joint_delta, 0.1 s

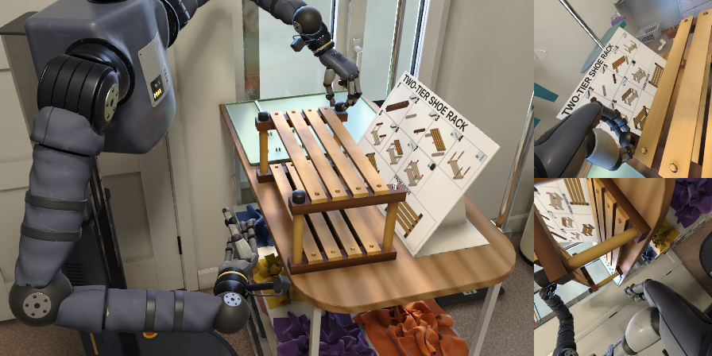R joints -14 32 -14 99 120 -79 55, 290 -99 128, -30 77 56, 24 63 -74, 96, tips 15 -12 123, 21 106 124, 4 106 125, -13 107 122, -28 104 102. L joints 114 78 -128 119 70 -42 30, 489 320 207, 0 0 -100, -94 34 1, 19, tips 16 -30 124, 24 -64 125, 6 -65 125, -10 -43 55, -22 -42 51. Torso joints 816. Base. Camera 461 -967 806, -11 83 -55, 99 12 -1

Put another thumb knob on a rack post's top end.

R501499499497499500499500t500500500i500500500m500500500r500500500l500500500 L453502547437713527157485t498485495i498508497m500509497r500501500l500500500 T501 B500500500
